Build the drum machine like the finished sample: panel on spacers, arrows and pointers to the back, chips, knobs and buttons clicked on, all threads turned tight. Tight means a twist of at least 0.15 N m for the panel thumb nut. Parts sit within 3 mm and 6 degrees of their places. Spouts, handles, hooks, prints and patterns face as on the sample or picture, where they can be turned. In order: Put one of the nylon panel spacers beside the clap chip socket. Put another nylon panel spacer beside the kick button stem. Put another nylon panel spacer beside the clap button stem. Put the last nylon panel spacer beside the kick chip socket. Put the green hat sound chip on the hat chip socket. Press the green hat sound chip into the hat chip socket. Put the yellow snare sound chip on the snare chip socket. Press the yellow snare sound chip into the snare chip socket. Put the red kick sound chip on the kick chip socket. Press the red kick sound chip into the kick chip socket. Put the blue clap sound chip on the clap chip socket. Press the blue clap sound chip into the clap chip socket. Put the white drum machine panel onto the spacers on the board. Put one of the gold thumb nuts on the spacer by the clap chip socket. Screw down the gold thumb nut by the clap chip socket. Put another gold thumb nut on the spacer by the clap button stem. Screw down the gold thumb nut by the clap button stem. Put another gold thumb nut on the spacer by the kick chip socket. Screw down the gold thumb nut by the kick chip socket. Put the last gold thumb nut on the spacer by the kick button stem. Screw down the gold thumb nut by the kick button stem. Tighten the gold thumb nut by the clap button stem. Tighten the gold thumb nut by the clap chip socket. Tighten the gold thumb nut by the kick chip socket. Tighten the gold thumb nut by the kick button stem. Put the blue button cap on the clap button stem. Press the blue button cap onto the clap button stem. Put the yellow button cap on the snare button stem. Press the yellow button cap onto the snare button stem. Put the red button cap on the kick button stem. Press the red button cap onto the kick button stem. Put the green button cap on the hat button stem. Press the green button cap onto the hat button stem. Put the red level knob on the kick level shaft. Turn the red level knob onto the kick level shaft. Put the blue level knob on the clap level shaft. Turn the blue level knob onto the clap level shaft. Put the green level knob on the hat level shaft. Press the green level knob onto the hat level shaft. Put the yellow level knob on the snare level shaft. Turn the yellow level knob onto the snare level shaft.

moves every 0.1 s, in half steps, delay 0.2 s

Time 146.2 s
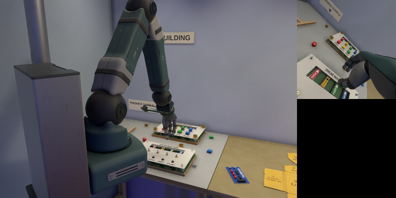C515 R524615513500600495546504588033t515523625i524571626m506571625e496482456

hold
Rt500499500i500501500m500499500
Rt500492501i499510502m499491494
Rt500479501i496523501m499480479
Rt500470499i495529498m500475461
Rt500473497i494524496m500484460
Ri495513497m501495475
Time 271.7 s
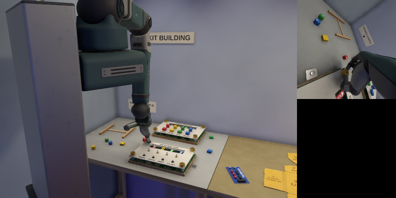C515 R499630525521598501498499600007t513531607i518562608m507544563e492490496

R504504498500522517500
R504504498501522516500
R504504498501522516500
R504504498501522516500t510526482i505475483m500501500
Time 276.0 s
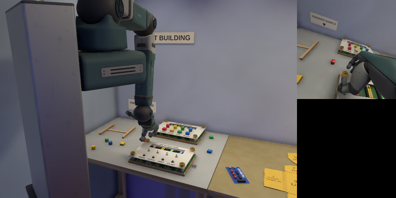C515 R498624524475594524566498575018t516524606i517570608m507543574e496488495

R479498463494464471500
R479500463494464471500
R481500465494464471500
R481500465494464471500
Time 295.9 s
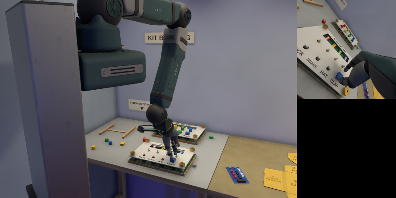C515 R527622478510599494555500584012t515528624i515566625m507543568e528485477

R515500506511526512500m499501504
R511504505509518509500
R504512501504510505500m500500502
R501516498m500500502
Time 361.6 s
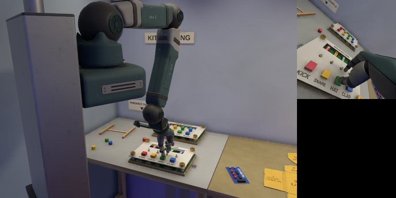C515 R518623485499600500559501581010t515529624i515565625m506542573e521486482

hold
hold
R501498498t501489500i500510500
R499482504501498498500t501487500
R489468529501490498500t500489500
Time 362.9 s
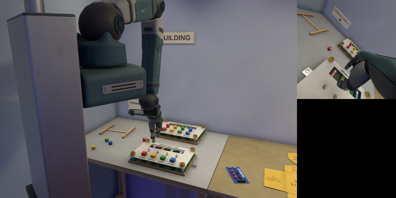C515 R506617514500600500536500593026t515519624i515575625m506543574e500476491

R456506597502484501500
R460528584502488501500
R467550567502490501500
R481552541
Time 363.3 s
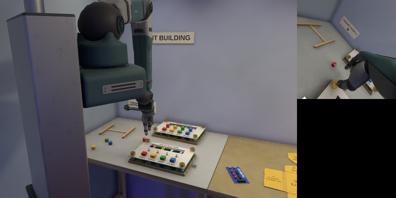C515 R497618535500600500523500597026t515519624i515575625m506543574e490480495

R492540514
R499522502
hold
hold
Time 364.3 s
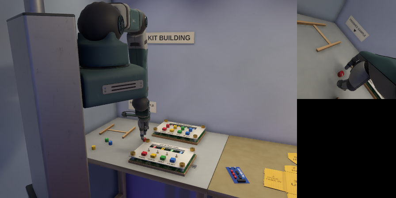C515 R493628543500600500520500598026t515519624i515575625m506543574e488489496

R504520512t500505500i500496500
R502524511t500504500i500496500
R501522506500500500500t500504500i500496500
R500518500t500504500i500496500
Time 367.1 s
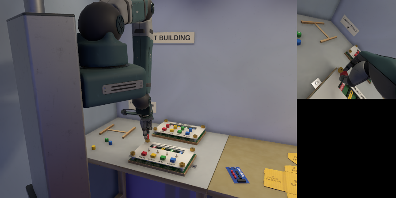C515 R498618513500600500530500595005t515533624i516562625m506544563e497479493

R506516467
R505510486498502499500
R503504495
hold
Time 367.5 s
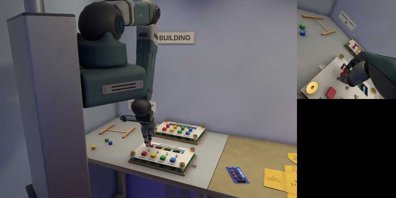C515 R500621502500600500534500594005t515533624i516562625m506544563e501483492

R500500500
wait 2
R497504500500500500500
R496508499
R498510499t502511496m500501500
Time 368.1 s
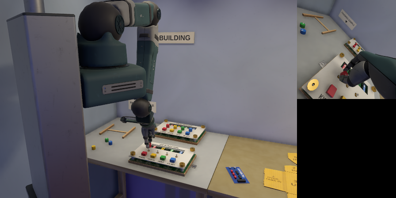C515 R500621501500600500535500594005t515533624i516562625m506544563e501483492

R500510500
R500508500
R498508499
R500508500
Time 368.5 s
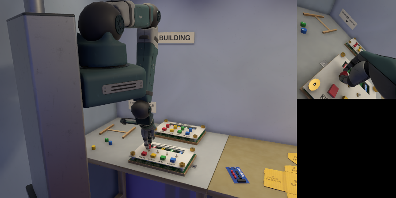C515 R500624501500600500534500594005t516533624i516562625m506545563e501485493

R500506500
R500504500
hold
hold
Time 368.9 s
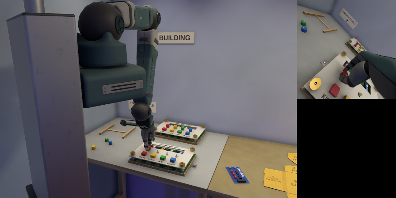C515 R500625501500600500534500594005t516533624i516562625m506545563e501487493

hold
hold
Rt501506498i501494498
Rt500499500i500499500
Rt500498500i500502500
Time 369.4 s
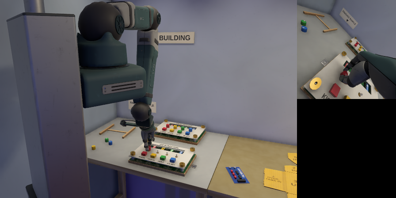C515 R500625501500600500534500594005t516533624i516562625m506545563e501487493

Rt500496500i500504500
Rt500494500i500507500m500500502
Rt500494500m500500506
Ri499504500
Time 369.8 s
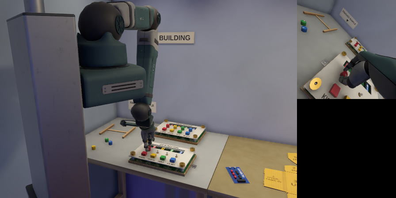C515 R500625501500600500534500594012t516529624i516566625m506545563e501487493

Rt499498501m500500506
Rm500499505
R500498500
R498498503500498500500m500499503
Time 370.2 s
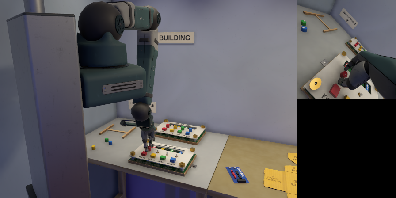C515 R500625501500600500534500594018t515524625i515570625m506544571e501487493

R493498507m500500502
R489498512500496500500
R490498515500496500500
R494498513500496500500
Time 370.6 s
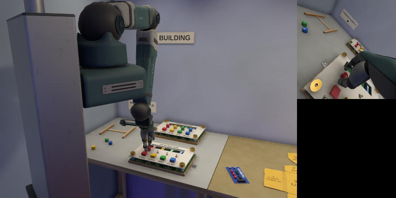C515 R498625503500600500533500595018t515524625i515570625m507543574e499486493

hold
R500500503500500500500
R505500503500502500500
R509500501
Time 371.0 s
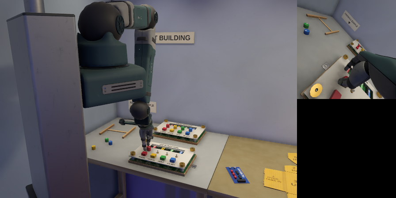C515 R498625505500600500531500595018t515524625i515570625m507543574e498486494

R511500495500504500500
R510500492
R510500492500504500500t500500499
R512500494500504500500
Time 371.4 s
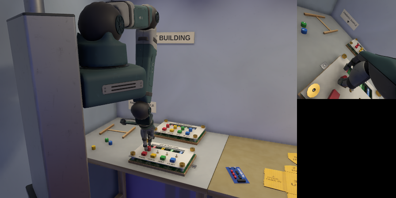C515 R499625504500600500533500594018t515524625i515570625m507543574e500486493

R513500495500504500500
R514500498500504500500
R514500500
R510500502500502500500t499501500
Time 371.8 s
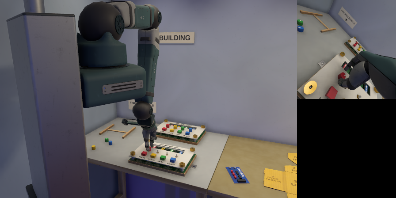C515 R502625503500600500536500593019t515523624i515570625m507543574e502486492

R504500501
R502500497t500501500
R503500492500502500500
R496500492500500500500
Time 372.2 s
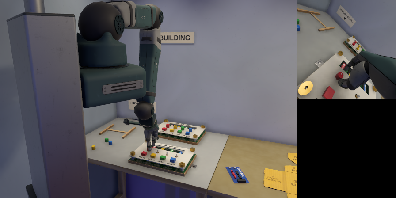C515 R503625503500600500537500593018t514523624i515570625m507543574e503486492

R480500493500494500500
R476500495
R487500498500496500500
hold
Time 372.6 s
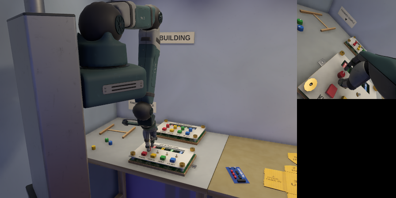C515 R500625502500600500535500594018t515524624i515570625m507543574e501486492

R500500500
hold
hold
R500498503
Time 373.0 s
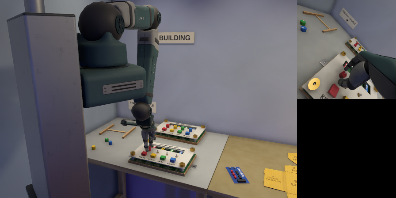C515 R500625502500600500534500594018t515524624i515570625m507543574e501486493

hold
R502500501
hold
R502500504
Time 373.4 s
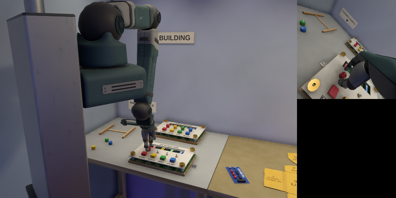C515 R500625502500600500534500594018t515524624i515570625m507543574e501486493

R503500507
R501500506
hold
hold
hold
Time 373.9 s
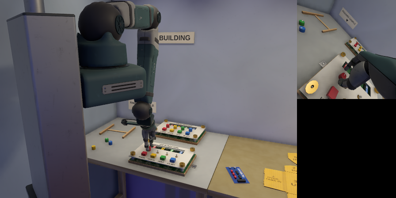C515 R500625503500600500534500594018t515524624i515570625m507543574e501486493

R500500497
R497500493
R496500492
R497500493
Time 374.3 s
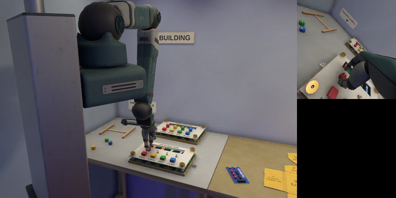C515 R500625502500600500534500594018t515524624i515570625m507543574e501486493

hold
hold
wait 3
R500484500
R502472504
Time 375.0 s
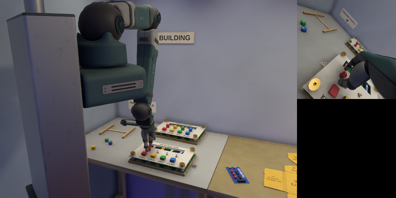C515 R500625502500600500534500594018t515524624i515570625m507543574e501486493

R512480521500502500500
R517494534
R513506526
R505512511
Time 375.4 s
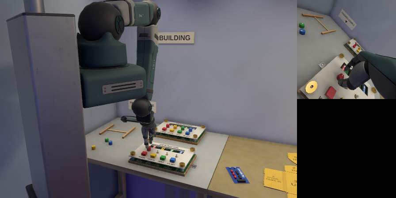C515 R501621505500600500535500594018t515524624i515570625m507543574e501481492

R502512501
R502516501
hold
Rt500502501
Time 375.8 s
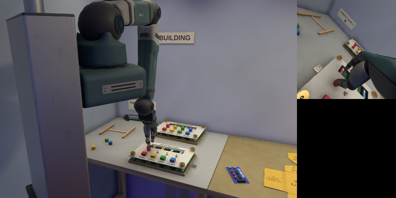C515 R502622507500600499535501594019t515523624i515570625m507543574e501482492

hold
hold
R501498498t501497500i500505500
R497484500t501496500
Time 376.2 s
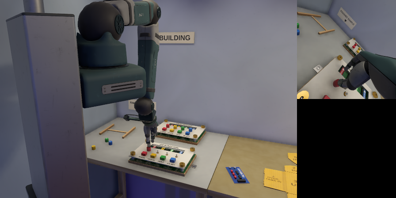C515 R502622507499600499535501594020t515522625i515570625m507543574e501482492

R475468512503492500500
R449462523503484500500t500498500i500501500
R426476536501476498500
R412492545500474500500
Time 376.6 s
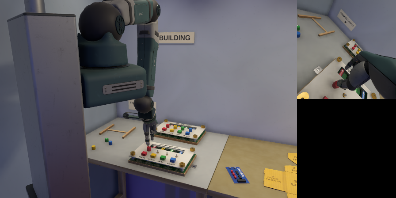C515 R499617509500600500531500595026t515519625i515575625m507544574e496476493

R408500548500474500500
R406500546500474500500
R403498547500474500500
R403498547502476501500
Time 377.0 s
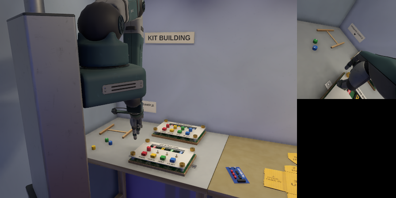C515 R481616518500600500512500599026t515519625i515575625m507544574e480475495

R405504548502476501500
R407512545500478500500
R423534536500482500500
R443556526502488501500
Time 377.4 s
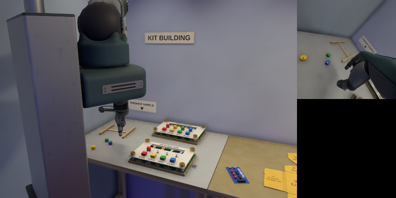C515 R461616529500600500494500600026t515519625i515575625m507544574e465476496

R465556515
R485542504
R496522499500500500500
hold
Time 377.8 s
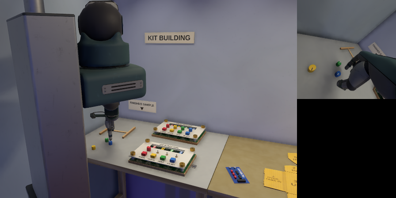C515 R451626534500600500486500599026t515519625i515575625m507544574e459487497

hold
hold
hold
R500504507t500506500i500495500
R500510514
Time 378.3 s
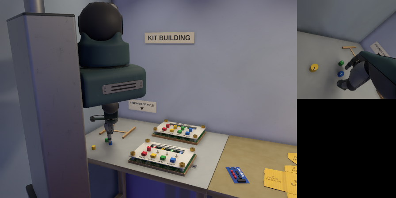C515 R450628534500600500486500599026t515519625i515575625m507544574e459488497

R498518513t500506500i500495500
R499524509t500505500i500495500
R499524504t500505500i500495500
R502518501t500505500i500495500
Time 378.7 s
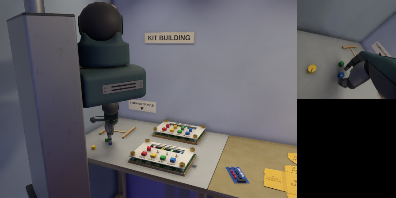C515 R450632536500600500486500599016t516525625i515569625m507544574e459492497

R500510500t499505500i500495500
Rt499505500i500495500
Rt499505500i500495500
Rt500501500i500498500
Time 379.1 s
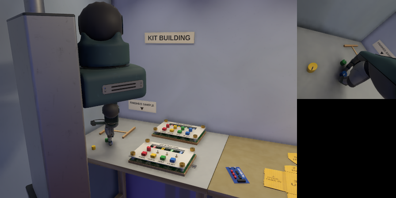C515 R450634536500600500486500599007t515531625i515563626m507544574e459494497

Rt501505498i501494498
Rt502510496i502490496m500500497
Rt502514495i502487495
Ri502488496m500500497
Rm500500497
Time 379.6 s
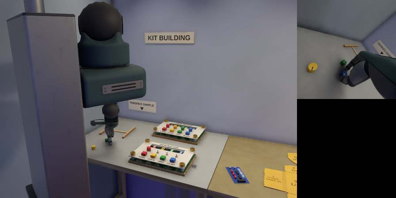C515 R450634536500600500486500599005t515533624i516561625m507544573e459494497

Rm500500497
R500498500m500500497
R500484500
R504466498m500500497
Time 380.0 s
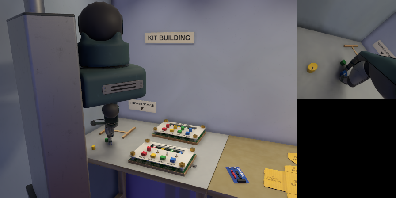C515 R450634536500600500486500599004t516533624i516561625m507544569e459494497

R513442492500502500500
R526428484500506500500
R549440469500510500500m500500497
R571464455500516500500
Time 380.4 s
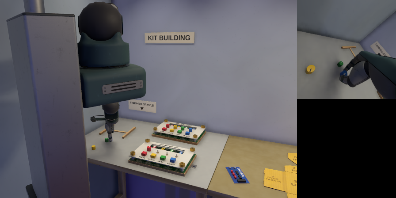C515 R453623535500600500488500599004t516533624i516561625m507544566e461483497

R586486448500520500500
R590498446498522499500
R590500446498522499500
R591500447500524500500
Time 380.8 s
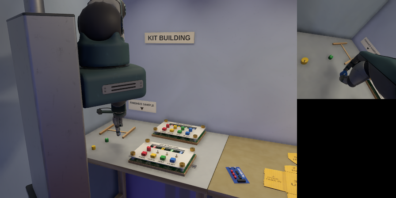C515 R469618524500600500502500600004t516533624i516561625m507544563e473478496

R592500445500526500500
R592500445498526499500
R591502444498528499500
R591502444500530500500
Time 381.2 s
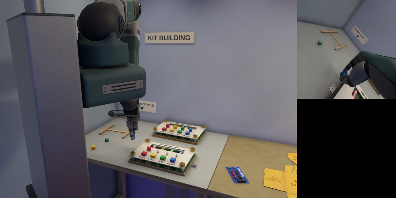C515 R486618514500600500518500598004t516533624i516561625m507544563e488478495

R592500445500530500500
R592500445498530499500
R594500444498530499500
R592502442500530500500
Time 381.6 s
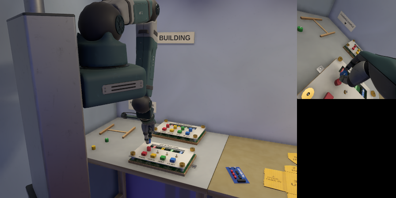C515 R505618502499600500540500592004t516533624i516561625m507544563e506479489

R588504445501530498500
R582506450501528498500
R561512462498520499500
R536516477498512499500
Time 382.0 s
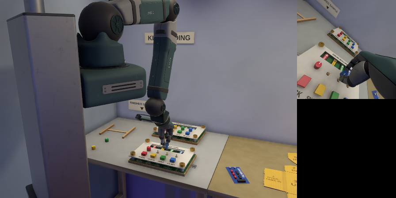C515 R523619491500600501559500580004t516533624i516561625m507544563e522480480

R518510488
hold
hold
hold
